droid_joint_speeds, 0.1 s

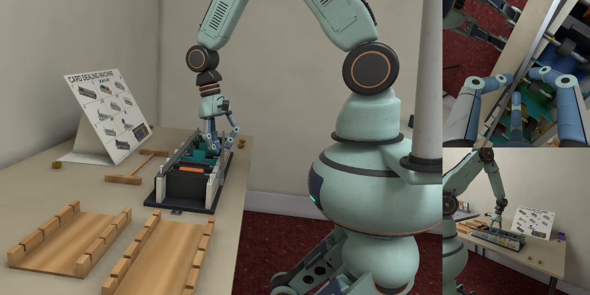R joints 13 27 120 5 44 -17, 312 -71 102, -30 10 -95, 95 1 -30, 36, tips 0 -15 144, 28 16 146, -28 16 147. Torso joints 267. Base. Camera 222 853 368, 10 -96 -28, -99 -12 7

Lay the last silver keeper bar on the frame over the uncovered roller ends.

[0.00, 0.00, 0.00, 0.00, 0.00, 0.00, 0.71, 0.000, -0.021, 0.005, 0.000, 0.000, 0.000, 0.000, 0.000, 0.000, 0.000, 0.000, 0.000, 0.00]
